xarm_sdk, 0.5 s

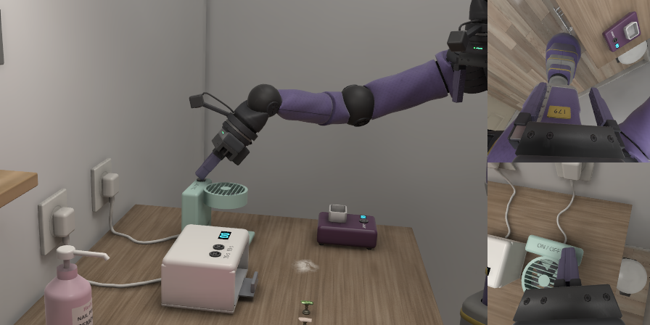R 532 -398 879, 58 -28 -77, -44 -90 0, 0. L 225 -37 1053, 0 0 -100, 0 -100 0, 68. Camera 1121 521 1197, -58 -77 -26, -81 59 3
right.set_servo_cartesian([532.1, -398.4, 878.9, 180.0, -39.9, -26.2])
right.set_gripper_position(0)
left.set_servo_cartesian([224.6, -37.2, 1052.8, -179.9, 0.1, 0.0])
left.set_gripper_position(850)

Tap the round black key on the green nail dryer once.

right.set_servo_cartesian([523.2, -394.0, 914.1, 180.0, -39.9, -26.1])
right.set_gripper_position(500)
left.set_servo_cartesian([224.7, -37.2, 1052.8, -179.9, 0.1, 0.0])
